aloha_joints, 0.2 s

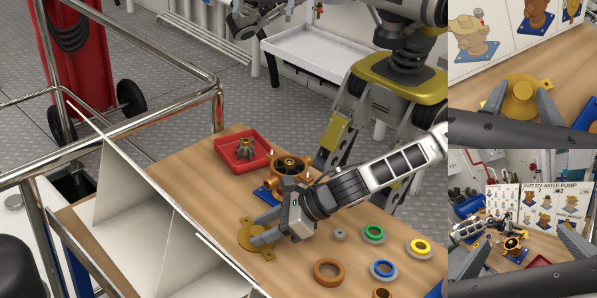R joints 40 36 -16 142 -128 78 24, 423 -97 339, 73 61 -29, 64 -77 -1, 110. L joints 58 29 -58 48 -81 44 -54, 670 183 24, 52 -57 -64, -74 -67 -1, 47. Torso joints 391. Base. Camera 1190 721 777, -50 -63 -59, -78 63 -1
[1.009, 0.502, -1.021, 0.834, -1.421, 0.764, -0.943, 0.43, 0.701, 0.626, -0.271, 2.483, -2.232, 1.362, 0.424, 1.00, 0.391, 0.000, 0.000, 0.000]

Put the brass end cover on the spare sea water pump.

[1.008, 0.501, -1.020, 0.832, -1.421, 0.764, -0.946, 0.06, 0.700, 0.626, -0.270, 2.483, -2.232, 1.362, 0.424, 1.00, 0.391, 0.000, 0.000, 0.000]
